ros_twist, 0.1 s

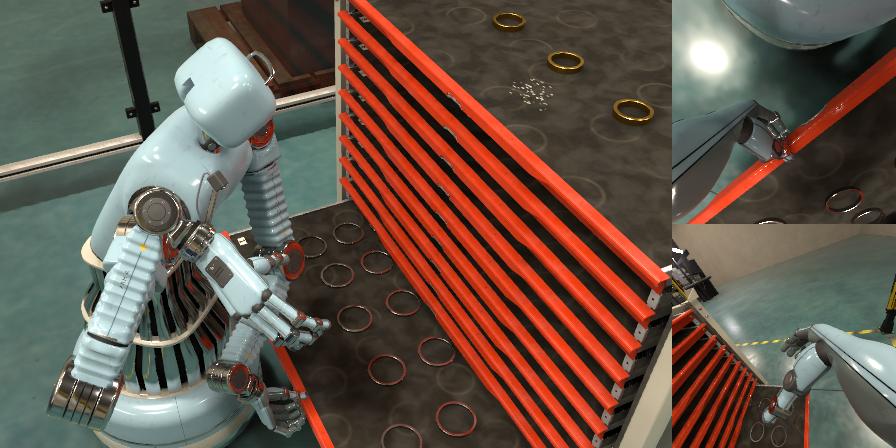R 520 -264 868, 43 71 -56, 73 -64 -24, 108, tips 16 23 126, 25 155 127, 7 155 127, -11 156 122, -28 156 103. L 405 -49 248, 74 66 -13, 9 9 99, 7, tips 16 -75 126, 24 -99 126, 6 -98 127, -11 -108 122, -28 -99 107. Camera 863 -969 1700, -28 70 -66, 93 36 -1

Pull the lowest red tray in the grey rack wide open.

right_twist: {linear: {x: 0.000, y: 0.000, z: 0.000}, angular: {x: 0.00, y: 0.00, z: 0.00}}
right_gripper: {position: 0.108}
right_thumb: {thumb_x: 0.000, thumb_y: 0.000, thumb_z: 0.000}
right_index: {index_x: 0.000, index_y: 0.000, index_z: 0.000}
right_middle: {middle_x: 0.000, middle_y: 0.000, middle_z: 0.000}
right_ring: {ring_x: 0.000, ring_y: 0.000, ring_z: 0.000}
right_little: {little_x: 0.000, little_y: 0.000, little_z: 0.000}
left_twist: {linear: {x: -0.016, y: -0.018, z: 0.000}, angular: {x: 0.00, y: 0.00, z: 0.00}}
left_gripper: {position: 0.000}
left_thumb: {thumb_x: 0.000, thumb_y: 0.000, thumb_z: 0.000}
left_index: {index_x: 0.000, index_y: 0.000, index_z: 0.000}
left_middle: {middle_x: 0.000, middle_y: 0.000, middle_z: 0.000}
left_ring: {ring_x: 0.000, ring_y: 0.000, ring_z: 0.000}
left_little: {little_x: 0.000, little_y: 0.000, little_z: 0.000}
